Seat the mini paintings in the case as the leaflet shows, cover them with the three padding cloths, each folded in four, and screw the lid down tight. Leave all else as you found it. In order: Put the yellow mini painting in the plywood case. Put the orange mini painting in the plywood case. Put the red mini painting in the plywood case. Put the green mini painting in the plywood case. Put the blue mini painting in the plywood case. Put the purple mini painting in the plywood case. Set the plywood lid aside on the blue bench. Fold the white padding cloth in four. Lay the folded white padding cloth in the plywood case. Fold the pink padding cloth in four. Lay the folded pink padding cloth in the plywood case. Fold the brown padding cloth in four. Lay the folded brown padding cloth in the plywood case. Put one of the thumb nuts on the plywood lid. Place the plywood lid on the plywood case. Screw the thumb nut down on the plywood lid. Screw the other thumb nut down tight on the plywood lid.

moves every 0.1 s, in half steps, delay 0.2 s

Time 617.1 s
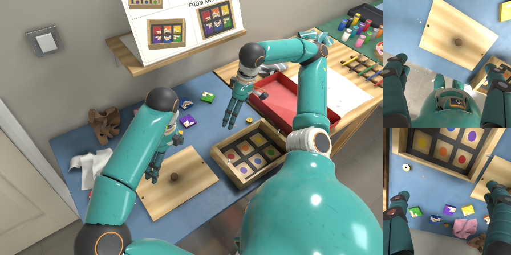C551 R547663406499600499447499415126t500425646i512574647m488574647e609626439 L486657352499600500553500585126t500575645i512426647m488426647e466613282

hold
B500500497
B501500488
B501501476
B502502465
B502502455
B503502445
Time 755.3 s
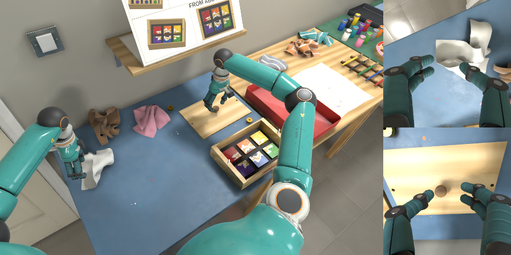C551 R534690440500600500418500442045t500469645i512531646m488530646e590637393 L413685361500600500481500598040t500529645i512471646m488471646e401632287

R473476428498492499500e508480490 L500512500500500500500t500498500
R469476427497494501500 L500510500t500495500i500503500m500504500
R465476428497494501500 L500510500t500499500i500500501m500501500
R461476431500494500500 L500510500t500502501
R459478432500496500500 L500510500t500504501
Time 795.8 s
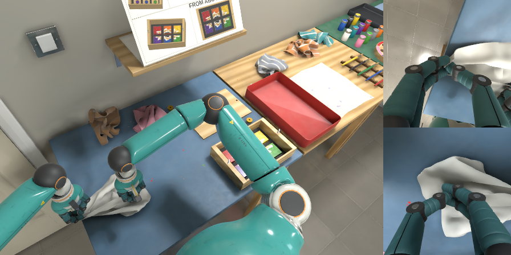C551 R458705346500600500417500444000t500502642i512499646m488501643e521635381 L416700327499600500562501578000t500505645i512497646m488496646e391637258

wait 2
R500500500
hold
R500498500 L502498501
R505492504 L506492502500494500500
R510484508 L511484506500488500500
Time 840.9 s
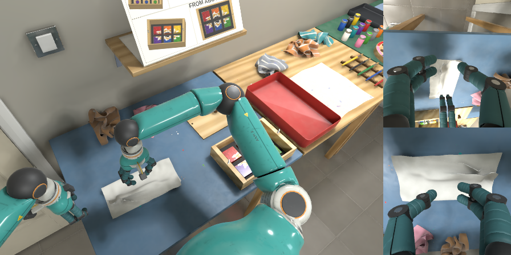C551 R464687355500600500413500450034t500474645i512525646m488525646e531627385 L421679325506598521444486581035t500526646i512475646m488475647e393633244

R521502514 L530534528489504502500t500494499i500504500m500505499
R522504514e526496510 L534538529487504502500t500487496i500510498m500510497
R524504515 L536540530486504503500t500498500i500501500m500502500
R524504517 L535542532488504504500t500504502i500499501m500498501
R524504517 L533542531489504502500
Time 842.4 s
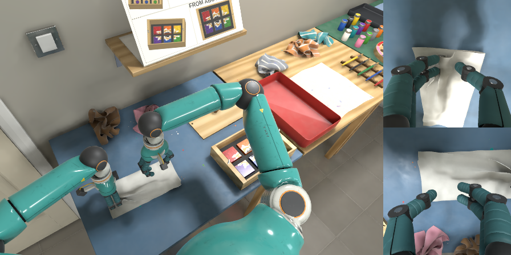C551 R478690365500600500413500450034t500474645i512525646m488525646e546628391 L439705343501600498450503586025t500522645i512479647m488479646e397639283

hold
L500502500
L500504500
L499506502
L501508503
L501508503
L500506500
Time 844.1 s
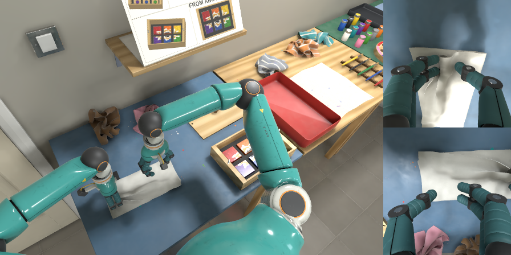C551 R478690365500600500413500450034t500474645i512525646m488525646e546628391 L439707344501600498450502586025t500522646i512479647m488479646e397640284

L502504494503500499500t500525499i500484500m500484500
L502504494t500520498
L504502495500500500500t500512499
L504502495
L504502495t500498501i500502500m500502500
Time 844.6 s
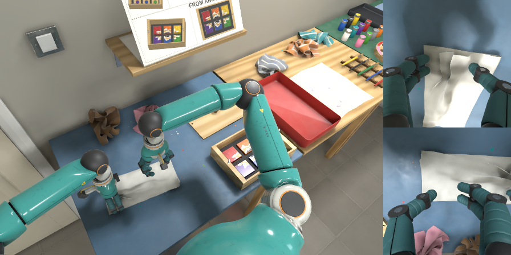C551 R478690365500600500413500450034t500474645i512525646m488525646e546628391 L440707342501600499450501587069t500548644i512462647m488462647e396640282

L502502494t500486501i500507499m500508499
L502504494t500478499i500512498m500513498
L502504494t500478498i500513498m500513498
L503504492i500510499m500509499
L503504492t500508502i500488502m500488502
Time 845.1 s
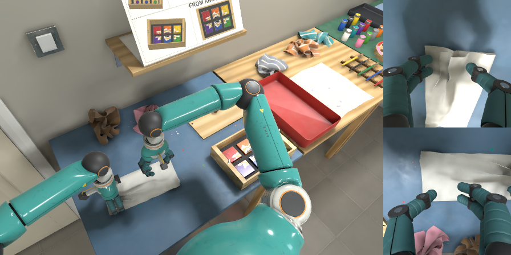C551 R478690365500600500413500450034t500474645i512525646m488525646e546628391 L440707341501600499450501587049t500537644i512470645m488470645e396640282

L504502495t500514503i500485502m500486502
L504504495t500517502i500485501
L501506496t500513501i500490500
L498504499t500511501i500497500
hold
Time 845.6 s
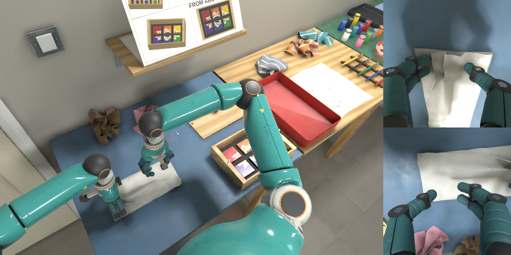C551 R478690365500600500413500450034t500474645i512525646m488525646e546628391 L442707339501600500450501587060t500539645i512462647m488462647e396639281

Li500501500
Lt500502500
hold
Rt500497500i500503500m500503500 Lt500499500
Rt500494500i500506500m500506500 L498492499t500498500
R497502501i500505500 L495476496t500498500
R492504497 L488458493500500500500t500496500
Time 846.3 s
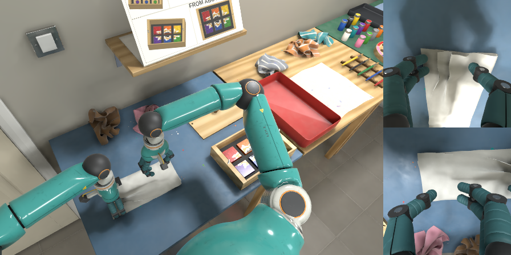C551 R478690365500600500413500450035t500473645i512526646m488525646e546628391 L441707339501600500450501587068t500546646i512460647m488461647e396639281

R486508493498500499500 L481450489504500501500
R474512489 L469454480510498497500t500497500
R462518482 L459458472513496492500
R459524479 L452464468515494488500
R460526481 L452468468517496487500
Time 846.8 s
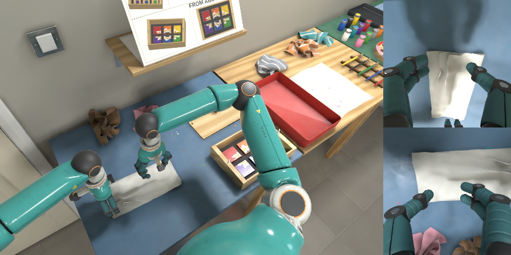C551 R475692364500600499413500450046t500468645i512531646m488531646e542630391 L437697337502600503450498586064t500542646i512460647m488461647e394636273

R467526486 L451470470517496489500
R474528489 L450474473515496488500
R482528491 L454478479514496490500
R486524493e481508493 L457484482512496491500
R489520496e489506496 L465488485510498491500
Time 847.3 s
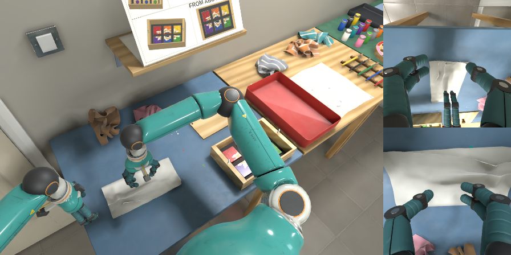C551 R465699359500600500413500450046t500468645i512531646m488531646e532634388 L424688328512597519445491583063t500541646i512460647m488461647e392636247

R492516497e492504497 L472490490509498493500
R496512499 L483494494
hold
L498502499500500500500
hold
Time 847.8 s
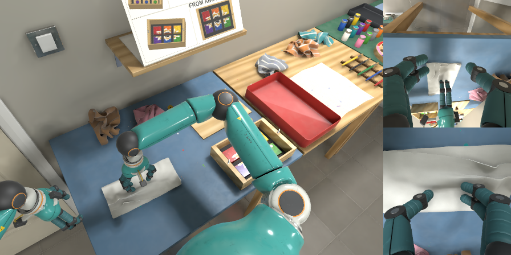C551 R462704358500600500413500450046t500468645i512531646m488531646e528636387 L415684325518594528443487581063t500541646i512460647m488461647e394637235

L500500500
hold
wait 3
R500504500
R500506500
R500508500
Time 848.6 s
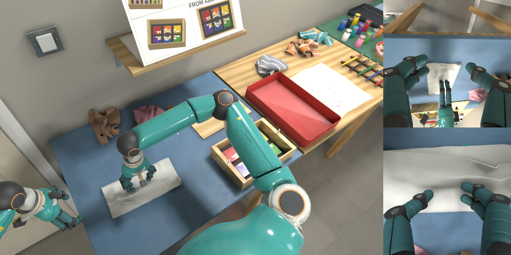C551 R462704358500600500413500450046t500468645i512531646m488531646e528636387 L415684325518594528443487581063t500541646i512460647m488461647e394637235

R500510500
R500510500
R500510500
R501510498
R500500500
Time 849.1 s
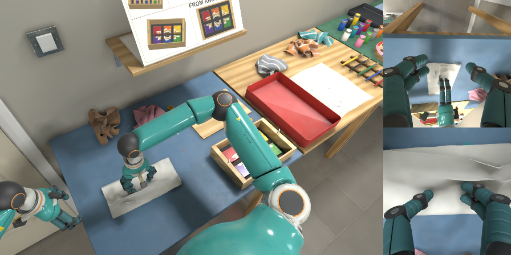C551 R462706358500600500413500450046t500468645i512531646m488531646e528637387 L415684325518594528443487581063t500541646i512460647m488461647e394637235

Ri500501501m500501501
Rm500501501
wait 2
Ri500501500
hold
R500504500501500503500
R500506500501500504500m500501500
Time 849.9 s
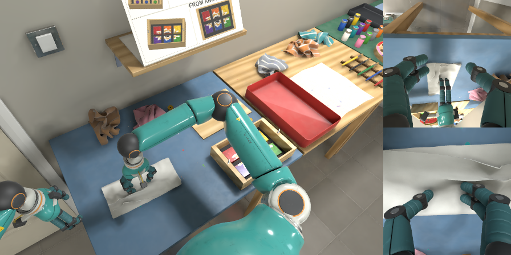C551 R462706358500600500413500450046t500468645i512530647m488530647e528637387 L415684325518594528443487581063t500541646i512460647m488461647e394637235

hold
R500506500i500502500m500502500
hold
hold
R500508500
Ri500502501
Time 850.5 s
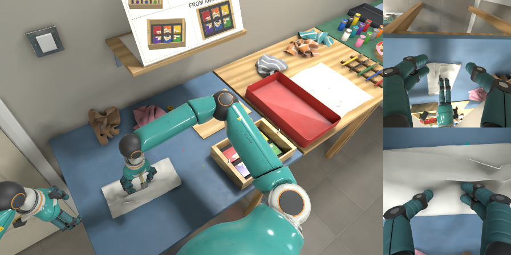C551 R462707358498600500413498450046t500468645i512530646m488531647e529637387 L415684325518594528443487581063t500541646i512460647m488461647e394637235

Rt500501500m500502501
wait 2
Rt500505500i500496500m500496500
Rm500495500
Ri500495500
Rt500505500m500495500
Ri500495500m500495500
Rt500505500m500495500
Rt500505500i500496500m500495500
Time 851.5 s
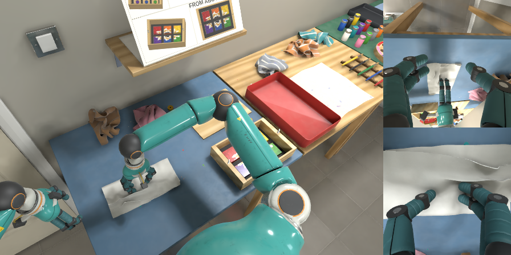C551 R461707358497600500413498450037t500473645i512526646m488526646e529637387 L415684325518594528443487581063t500541646i512460647m488461647e394637235

Ri500496500m500495500
Rt500504500i500496500
Rt500504500i500496500m500496500
Rt500504500i500496500m500496500
Rt500504500m500496500
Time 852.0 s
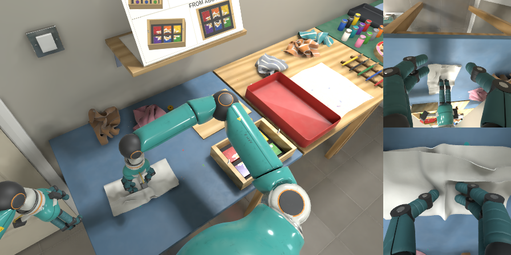C551 R461707358498600500413498450026t500478645i512521646m488520646e529637387 L415684325518594528443487581063t500541646i512460647m488461647e394637235

Rt500504500i500496500m500496500
Rt500504500m500496500
Rt500504500i500497500m500496500
Rt500504501i500497501m500496501
Rt500504501i500497501m500496501
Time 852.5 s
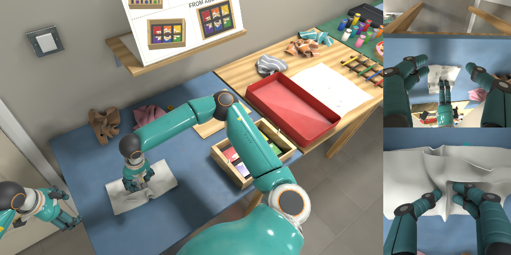C551 R461707358498600500413498450016t500483645i512517646m488515646e529637387 L415684325518594528443487581063t500541646i512460647m488461647e394637235

Rt500505500i500496500m500495500
Rt500507500i500495500m500494500
R502508501t500507499i500494500m500493499
Rt500501499m500498499
Ri500494500
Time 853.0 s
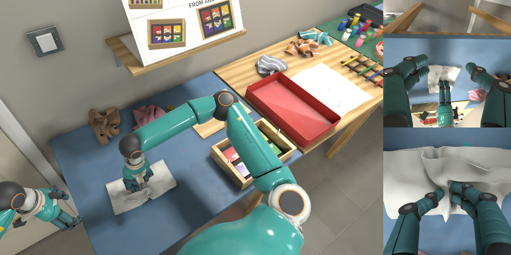C551 R461706358497600500414498450008t500488646i512513647m488513648e529637387 L415684325518594528443487581063t500541646i512460647m488461647e394637235

Ri500494499
Ri500497500
Rt500510496i500494497m500493497
Rt500519491i500487493m500486494
Rt500524488i500483491m500482492
R501506503t500522488
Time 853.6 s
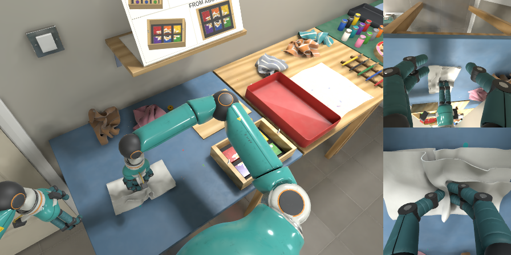C551 R461706358497600500413498450003t500489645i512507646m488510646e529637387 L415684325518594528443487581063t500541646i512460647m488461647e394637235

R501508503
hold
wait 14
R501496503
R501484503501500498500
R499472502501500496500
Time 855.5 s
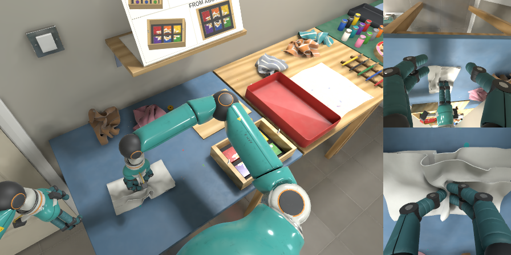C551 R462707358498600500413498450000t500491644i512507646m488509646e529637387 L415684325518594528443487581063t500541646i512460647m488461647e394637235

R500462500
R500456500499500497500
R501454503
R501454503502500501500
R502454501e505470491
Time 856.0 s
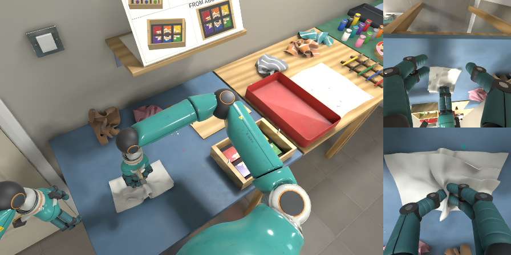C551 R462698358500600500413500450000t500491644i512507646m488508645e529634386 L415684325518594528443487581063t500541646i512460647m488461647e394637235

R503456499502500501500
R502456501504500501500
R504454501
R508454501502500501500
R514458503504500501500
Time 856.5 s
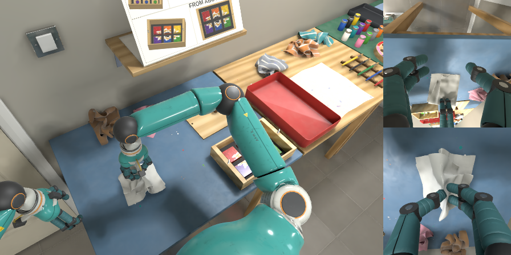C551 R462686358499600502414500450000t500491644i512507646m488508645e531627385 L415684325518594528443487581063t500541646i512460647m488461647e394637235

R519462505504498501500
R526466505
R528472506502498501500
R528478506502498501500e528484504
R523482506502498501500e526486503
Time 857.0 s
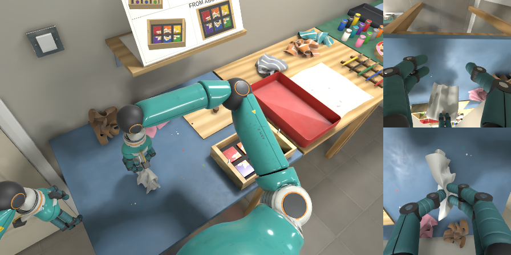C551 R467674359497600504414500449000t500491644i512507646m488508645e536622385 L415684325518594528443487581063t500541646i512460647m488461647e394637235

R519486505e520492503
R516490504500498500500e516496504
Re510496502
R502498501
hold
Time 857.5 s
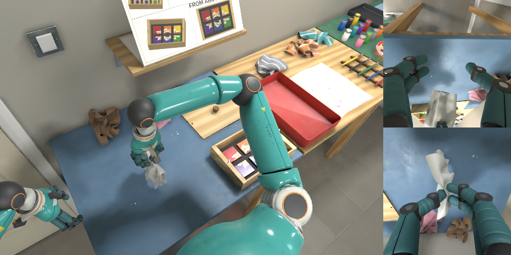C551 R473670360496600506415500447000t500491644i512507646m488508645e542619386 L415684325518594528443487581063t500541646i512460647m488461647e394637235

R500500500
hold
hold
hold
hold
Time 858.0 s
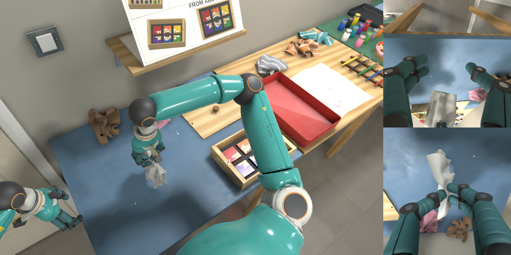C551 R473670360496600506415500447000t500491644i512507646m488508645e543619386 L415684325518594528443487581063t500541646i512460647m488461647e394637235

hold
hold
hold
hold
hold
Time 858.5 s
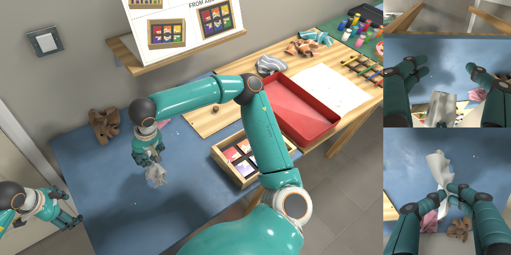C551 R473670361496600505415500447000t500491644i512507646m488508645e543619386 L415684325518594528443487581063t500541646i512460647m488461647e394637235

hold
hold
hold
hold
hold
hold
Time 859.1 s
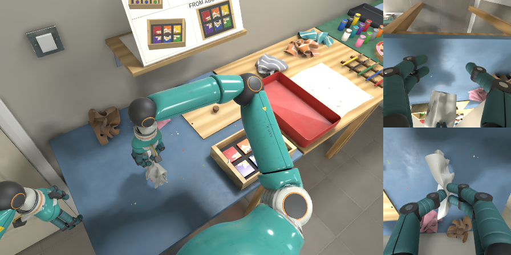C551 R473670360496600505415500447000t500491644i512507646m488508645e543619386 L415684325518594528443487581063t500541646i512460647m488461647e394637235

B500500497
B500500485
B500500469
B500500454
B500500443
B500500436
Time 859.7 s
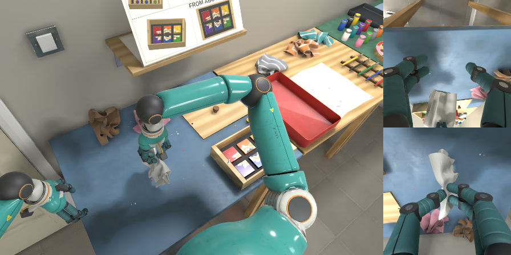C551 R480670364497600506412500453000t500491644i512507646m488508645e548619385 L419684332520594526448487584063t500541646i512460647m488461647e392637242

B500500435
B500499440
B500499449
B500500463
B500500479
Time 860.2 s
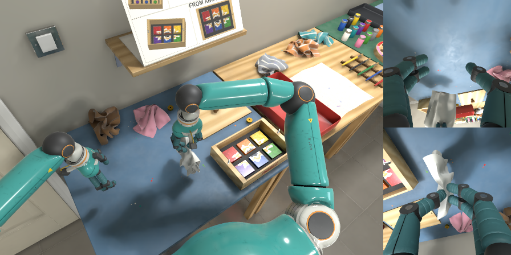C551 R505670374498600506403500475000t500491644i512507646m488508645e576619378 L438684357525594521469487594063t500541646i512460647m488461647e391637275

hold
hold
hold
hold
hold
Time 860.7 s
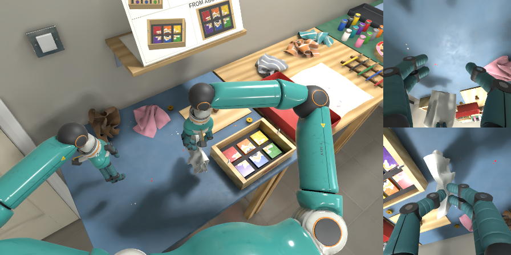C551 R511670375499600506402500480000t500491644i512507646m488508645e584619374 L444684362526594520474487596063t500541646i512460647m488461647e392637286

hold
hold
hold
hold
hold
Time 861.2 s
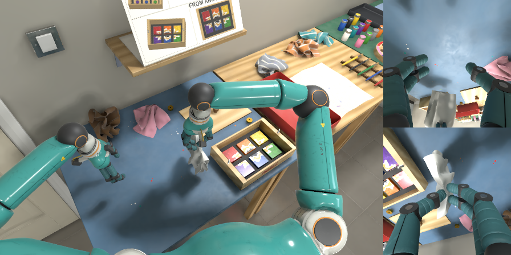C551 R511670375499600506402500480000t500491644i512507646m488508645e584619374 L444684362526594520474487596063t500541646i512460647m488461647e392637285

hold
hold
hold
hold
hold
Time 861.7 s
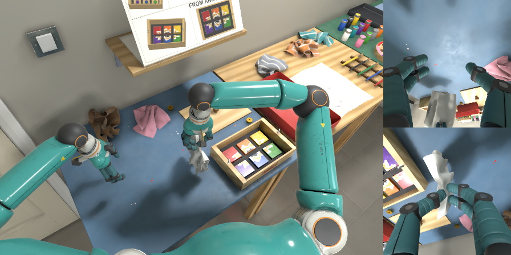C551 R511670375499600506402500480000t500491644i512507646m488508645e584619374 L444684362526594520474487596063t500541646i512460647m488461647e392637285

hold
R503486503501508504500
R505470508504516508500
R510458512505522510500
R516454514503528514500
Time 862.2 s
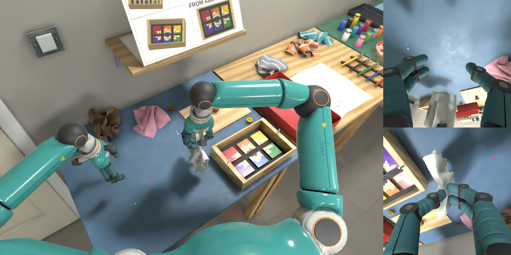C551 R511668376497600507401498484000t500491644i512507646m488508645e585618374 L443684362527594520474487596063t500541646i512460647m488461647e392637285

R521462518502530513500
R529472521502532513500
R539482523500532513500
R548490526500532513500e560500486
R554494528498532512500e566504483
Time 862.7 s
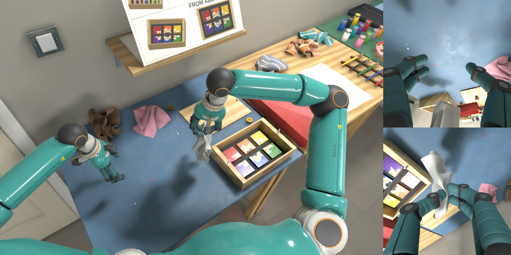C551 R517658380487598512402486511000t500491644i512507646m488508645e595615372 L444684362527594520474487596063t500541646i512460647m488461647e392637285

R557494529498530512500e566510483
R559496530498528510500e564514483
R559496530497526509500e560514481
R560496528497524509500
R560498528498524510500
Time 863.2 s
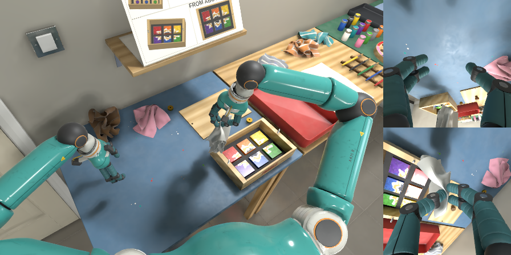C551 R532656388480597515411475539000t500491644i512507646m488508645e612617367 L444684362527594520474487596063t500541646i512460647m488461647e392637285

R560498528498524510500
R560498528497524509500
R560500528497522509500
R560504528497522509500
R560506528498520510500
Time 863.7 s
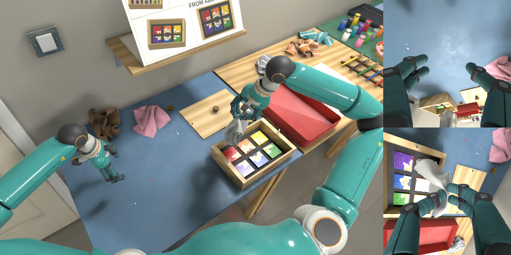C551 R548656396474595517425469558000t500491644i512507646m488508645e627623361 L444684362527594520474487596063t500541646i512460647m488461647e392636285

R560508528498520510500
R561512526498518512500
R559516526498518512500
R556522522498516510500
R549526518501514509500
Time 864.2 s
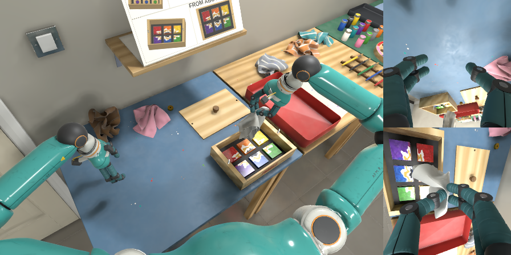C551 R565658403467592521441463572000t500491644i512507646m488508645e640629353 L444684362527594520474487596063t500541646i512460647m488461647e392636285

R536532511502510507500
R524536504503506503500
R514534503501504503500
R508526501501502503500
R506514500
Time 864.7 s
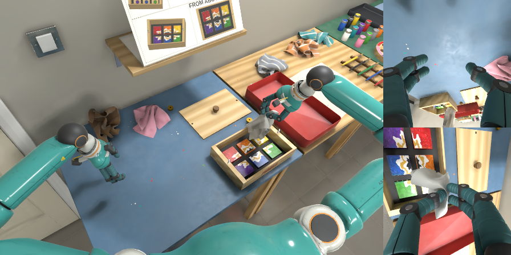C551 R575666407463590525451459577000t500491644i512507646m488508645e648633345 L444684362527594520474487596063t500541646i512460647m488461647e392636285

R503504499
hold
hold
hold
hold
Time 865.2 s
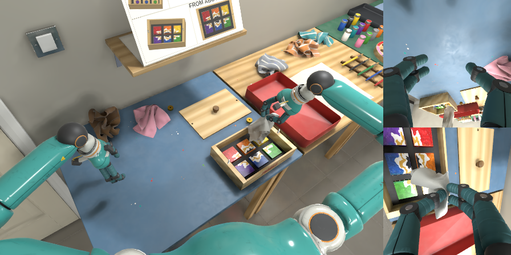C551 R576669407463589526452458577000t500491644i512507646m488508645e649634343 L444684362526594520474487596063t500541646i512460647m488461647e392636285

hold
hold
hold
hold
hold
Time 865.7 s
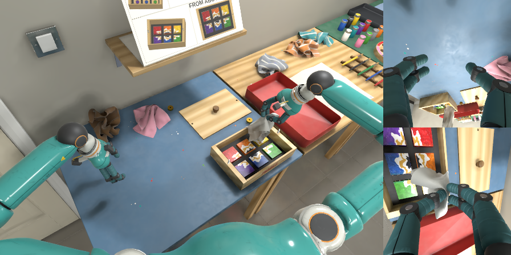C551 R576669407463589526452458577000t500491644i512507646m488508645e649634343 L444684362526594520474487596063t500541646i512460647m488461647e392636285

hold
hold
hold
hold
hold
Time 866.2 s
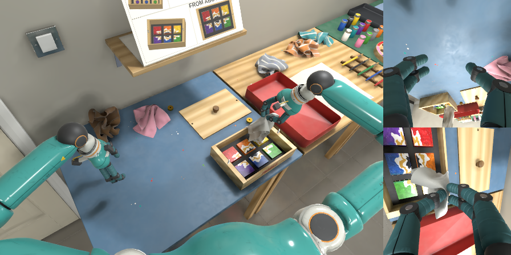C551 R576669407463589526452458577000t500491644i512507646m488508645e649634343 L444684362526594520474487596063t500541646i512460647m488461647e392636285

hold
hold
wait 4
R496498501492502497500
R493494502488502493500
R489492502483502489500e471482534
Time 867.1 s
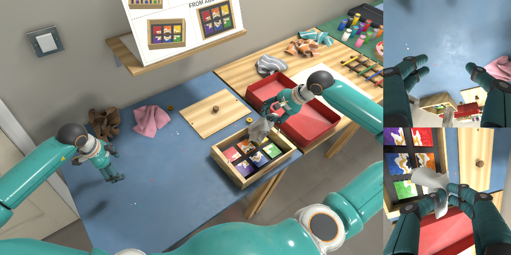C551 R576669407463590525452459578000t500491644i512507646m488508645e649634343 L444684362526594520474487596063t500541646i512460647m488461647e392636285

R489492502479502486500
R490494505479502486500
R494500506479502488500
R495504507481500489500
R495506507485500488500
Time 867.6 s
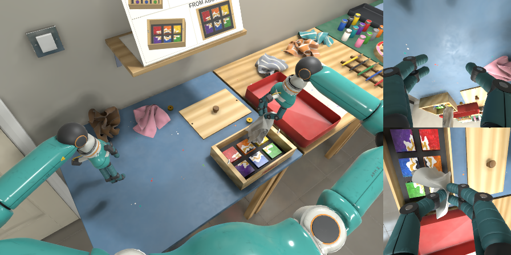C551 R574668407473596509450479584000t500491644i512507646m488507645e641631352 L444684362526594520474487596063t500541646i512460647m488461647e392636285

R496506505489500490500
R496504505490502492500
hold
R500502500498500499500
hold
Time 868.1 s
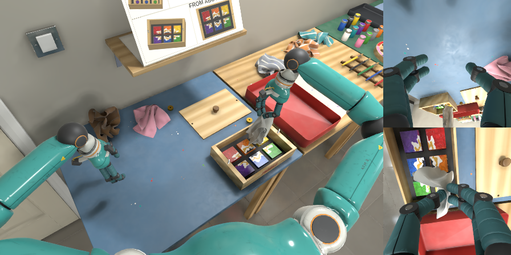C551 R573669409482598496449494586000t500491644i512507646m488507645e634629360 L444684362526594520474487596063t500541646i512460647m488461647e392636285

R500500500
hold
hold
hold
hold
